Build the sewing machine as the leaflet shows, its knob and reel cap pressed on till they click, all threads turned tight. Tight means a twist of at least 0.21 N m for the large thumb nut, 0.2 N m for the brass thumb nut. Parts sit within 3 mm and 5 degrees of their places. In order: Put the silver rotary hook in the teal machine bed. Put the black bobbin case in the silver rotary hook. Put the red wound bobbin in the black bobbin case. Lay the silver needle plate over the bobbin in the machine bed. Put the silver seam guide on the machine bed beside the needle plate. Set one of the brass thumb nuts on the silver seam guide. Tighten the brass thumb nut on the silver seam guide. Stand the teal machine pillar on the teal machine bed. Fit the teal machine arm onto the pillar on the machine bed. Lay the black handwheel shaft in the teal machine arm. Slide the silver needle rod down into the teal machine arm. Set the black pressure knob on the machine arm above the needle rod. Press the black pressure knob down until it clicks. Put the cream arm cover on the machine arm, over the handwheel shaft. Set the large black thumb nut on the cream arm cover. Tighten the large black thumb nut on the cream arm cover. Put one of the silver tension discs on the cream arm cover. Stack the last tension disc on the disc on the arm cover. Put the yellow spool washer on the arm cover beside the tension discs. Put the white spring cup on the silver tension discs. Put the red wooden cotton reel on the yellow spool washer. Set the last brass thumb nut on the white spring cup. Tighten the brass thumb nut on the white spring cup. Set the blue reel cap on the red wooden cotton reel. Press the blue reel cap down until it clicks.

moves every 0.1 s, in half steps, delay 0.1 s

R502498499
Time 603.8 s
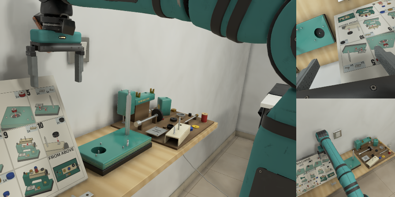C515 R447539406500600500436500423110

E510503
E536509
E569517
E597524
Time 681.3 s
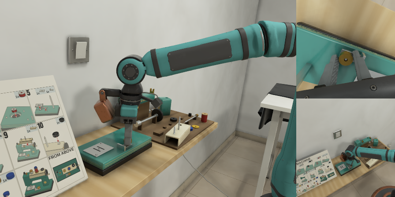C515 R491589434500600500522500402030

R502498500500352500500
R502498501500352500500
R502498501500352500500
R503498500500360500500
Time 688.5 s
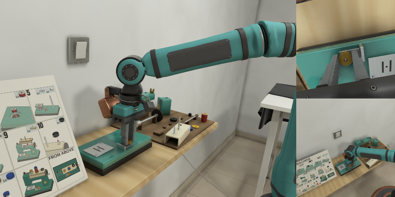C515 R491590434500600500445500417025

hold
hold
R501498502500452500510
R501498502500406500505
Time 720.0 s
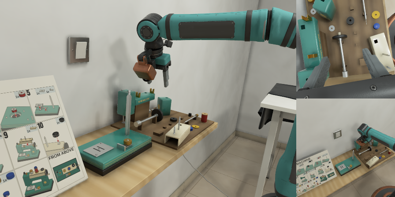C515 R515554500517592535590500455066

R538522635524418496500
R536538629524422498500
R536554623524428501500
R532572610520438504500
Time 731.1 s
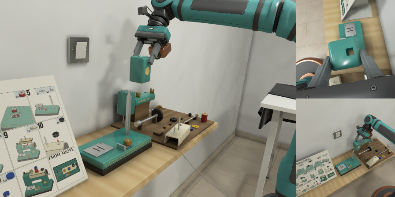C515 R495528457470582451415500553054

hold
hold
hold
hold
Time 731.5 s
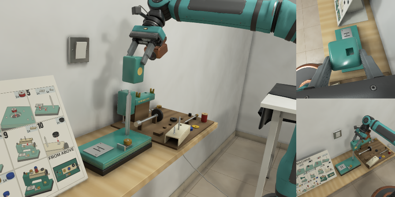C515 R492528456468581451417500556054

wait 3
R502512499499500503500
R502528499
R503536498
R504536499
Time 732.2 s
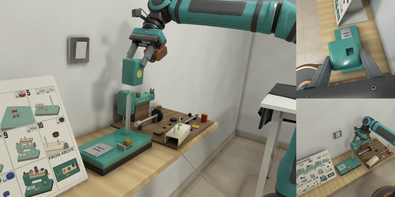C515 R492531456467581451417500556054

R504528499
R503526501
R503528501
R503536501
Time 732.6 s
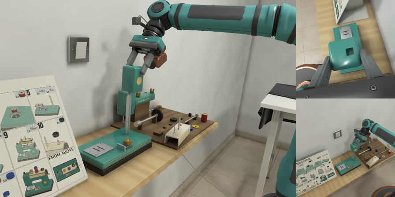C515 R492537456467581451417499556054

R502546499
R502550499
R503554498
R503556501
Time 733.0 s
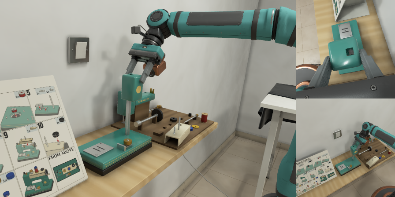C515 R492545456467581451417499556054

R503556501
R503556501
R503556501
R503556501
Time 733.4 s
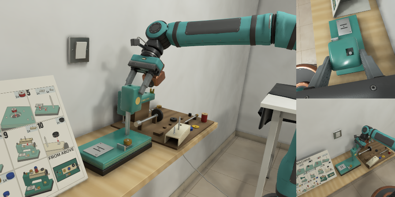C515 R492555456467581451417500556054

R503554501
R503554501
R502554499
R502556499
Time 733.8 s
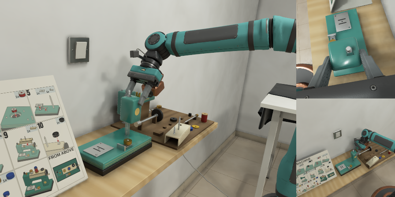C515 R492565456467581451417499556054

R502554499
R503550501
R503542501
R503532501
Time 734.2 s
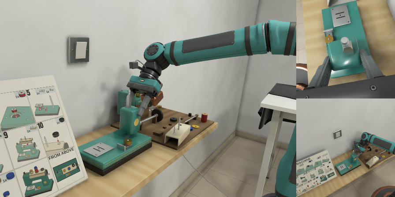C515 R492574456467581451417499556054

hold
hold
hold
hold
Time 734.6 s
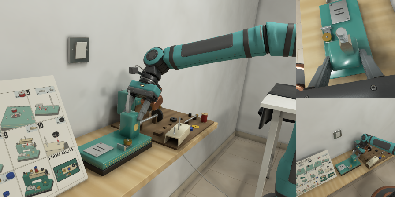C515 R492577456467581451417500556054

R502498499500500500510
R502498499500500500506
hold
hold
hold
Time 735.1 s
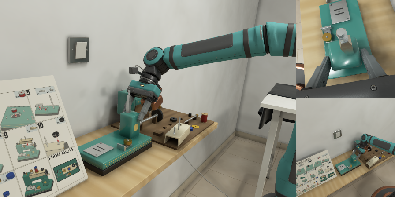C515 R492577456467581451417500556060

hold
R502482499
R502464499
R502440499
R502422499
R503402498
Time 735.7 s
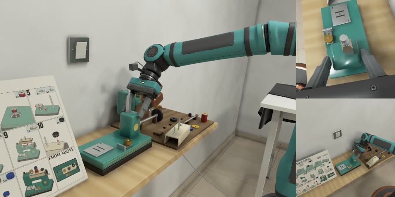C515 R492571456467581451417500556060

R506386498502498499500
R516384492505492497500
R530394487513480494500
R542428494522464490500
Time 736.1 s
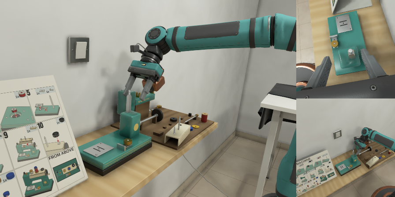C515 R493553455469582452416500554060

R547464508533450485508
R537496534540440485500
R523510555544436485500
R510516571545436490500
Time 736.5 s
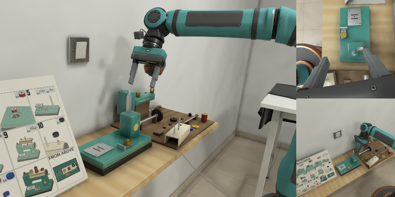C515 R499547457487592462404498529068

R501516578546436495500
R496516578546434499500
R491516579548434503500
R486516580548434507500
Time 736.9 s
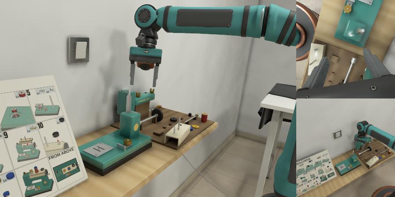C515 R500550468499598481400499497068

R482516578547436512500
R477514577546436516500
R472514575544434520500
R467512573542434524500
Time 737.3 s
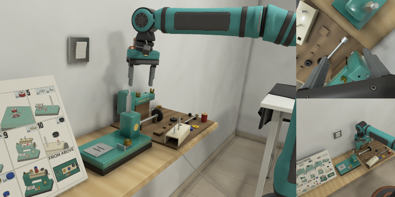C515 R497553481496600506408499461068

R463512569539434528500
R459510564535438531500
R459510560530444532500
R460508553522456527500
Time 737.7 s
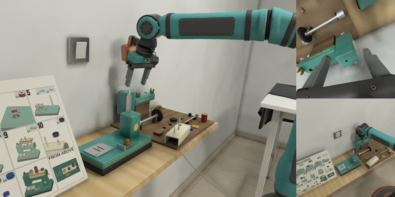C515 R490555494474594524431500427068

R464508544514472519500
R475506529509484511500
hold
hold
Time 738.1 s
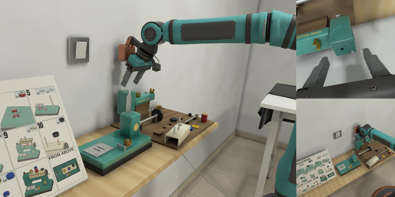C515 R484556500461589526444500417068

hold
hold
R503508501
R503520501
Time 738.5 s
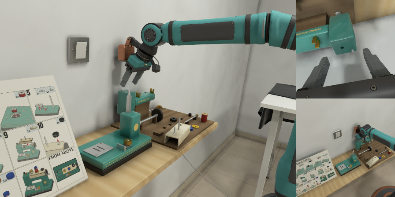C515 R484557501460588526445500417068

R503534501
R502542499
R502546499
R502544499
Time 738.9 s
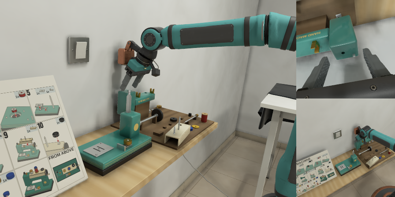C515 R484561501460588526445500417068

R502536499
R502528499
hold
hold
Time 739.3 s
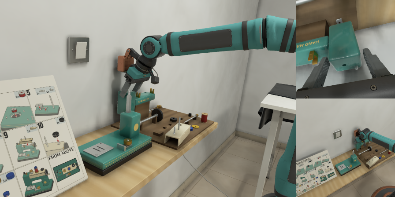C515 R484568501460588526445500417068

R503500501
R503498501500500500477
hold
R502498499
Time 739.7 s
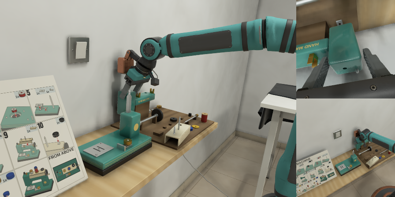C515 R484569501460588526445500417057

hold
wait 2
R502482499
R502464499
R502438496
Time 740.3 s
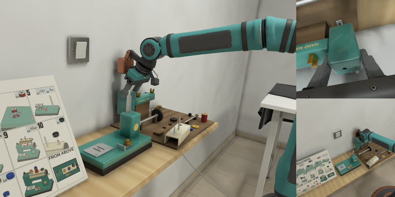C515 R484569501460588525445499417056

R502416489
R498400465
R491394436
R487406405
